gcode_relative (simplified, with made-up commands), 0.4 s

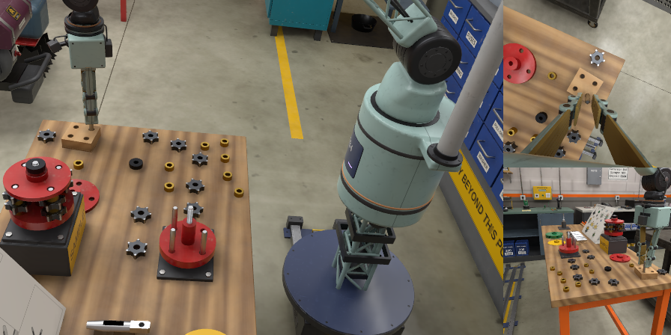R 890 51 86, 0 0 -100, 26 -96 0, 26. Camera 615 1255 924, -11 -77 -63, -99 4 13

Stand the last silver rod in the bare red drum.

G91 G1 X0.0 Y-0.3 Z-0.1 A0.0 B0.0 C0.0 S0.0
